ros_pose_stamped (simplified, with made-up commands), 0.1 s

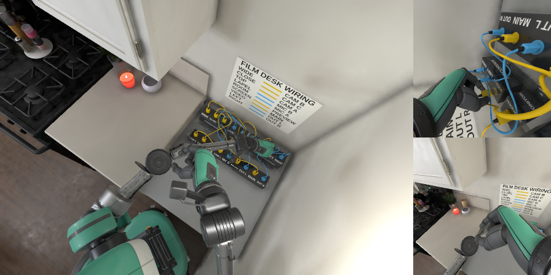R 401 203 506, -38 55 -74, 82 57 0, 10, tips 15 29 124, 15 65 126, 6 43 74, -10 40 66, -22 39 59. L 835 161 101, 69 30 -66, -36 93 4, 6, tips 17 -33 125, 15 -62 126, 7 -45 63, -10 -44 55, -22 -42 50. Base. Camera 353 72 1028, 25 26 -93, 85 -52 8
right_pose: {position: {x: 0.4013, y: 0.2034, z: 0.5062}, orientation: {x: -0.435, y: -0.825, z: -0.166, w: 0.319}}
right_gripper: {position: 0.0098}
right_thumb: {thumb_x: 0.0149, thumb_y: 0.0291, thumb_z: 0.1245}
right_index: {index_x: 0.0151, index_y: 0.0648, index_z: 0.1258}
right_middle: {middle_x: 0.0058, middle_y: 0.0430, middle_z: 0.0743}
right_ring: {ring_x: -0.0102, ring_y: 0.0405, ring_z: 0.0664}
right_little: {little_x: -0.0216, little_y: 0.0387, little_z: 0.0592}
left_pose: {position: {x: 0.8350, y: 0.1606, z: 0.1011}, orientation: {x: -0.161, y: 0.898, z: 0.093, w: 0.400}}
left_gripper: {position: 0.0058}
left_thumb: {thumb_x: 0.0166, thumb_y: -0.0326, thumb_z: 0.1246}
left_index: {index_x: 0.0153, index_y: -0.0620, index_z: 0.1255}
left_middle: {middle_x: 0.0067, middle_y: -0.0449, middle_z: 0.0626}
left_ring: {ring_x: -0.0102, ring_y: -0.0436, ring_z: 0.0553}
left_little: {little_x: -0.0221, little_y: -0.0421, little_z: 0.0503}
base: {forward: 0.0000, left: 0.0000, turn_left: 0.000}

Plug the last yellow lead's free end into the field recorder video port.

right_pose: {position: {x: 0.4011, y: 0.2034, z: 0.5064}, orientation: {x: -0.435, y: -0.825, z: -0.166, w: 0.319}}
right_thumb: {thumb_x: 0.0148, thumb_y: 0.0292, thumb_z: 0.1245}
right_index: {index_x: 0.0149, index_y: 0.0645, index_z: 0.1257}
right_middle: {middle_x: 0.0057, middle_y: 0.0431, middle_z: 0.0745}
right_ring: {ring_x: -0.0103, ring_y: 0.0406, ring_z: 0.0665}
right_little: {little_x: -0.0210, little_y: 0.0388, little_z: 0.0587}
left_pose: {position: {x: 0.8343, y: 0.1601, z: 0.0999}, orientation: {x: -0.161, y: 0.898, z: 0.093, w: 0.399}}
left_gripper: {position: 0.0000}
left_thumb: {thumb_x: 0.0176, thumb_y: -0.0482, thumb_z: 0.1195}
left_index: {index_x: 0.0178, index_y: -0.0468, index_z: 0.1205}
left_middle: {middle_x: 0.0066, middle_y: -0.0450, middle_z: 0.0628}
left_ring: {ring_x: -0.0103, ring_y: -0.0439, ring_z: 0.0550}
left_little: {little_x: -0.0217, little_y: -0.0421, little_z: 0.0503}
base: {forward: 0.0000, left: -0.0001, turn_left: 0.000}
